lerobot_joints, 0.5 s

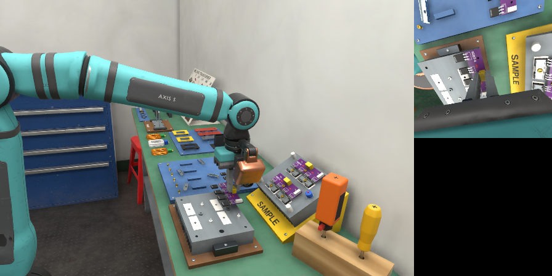R joints 45 0 105 1 75 87, 476 -416 79, 0 1 -100, 74 -68 0, 12. Base. Camera -185 -689 497, 82 45 -36, 49 -87 3
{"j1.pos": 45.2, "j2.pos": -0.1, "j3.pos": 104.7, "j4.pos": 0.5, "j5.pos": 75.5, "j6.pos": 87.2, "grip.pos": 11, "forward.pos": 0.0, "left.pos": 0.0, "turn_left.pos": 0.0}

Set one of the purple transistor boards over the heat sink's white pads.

{"j1.pos": 49.3, "j2.pos": -0.9, "j3.pos": 106.5, "j4.pos": -0.1, "j5.pos": 74.7, "j6.pos": 83.3, "grip.pos": 7, "forward.pos": 0.1, "left.pos": 0.0, "turn_left.pos": 0.0}
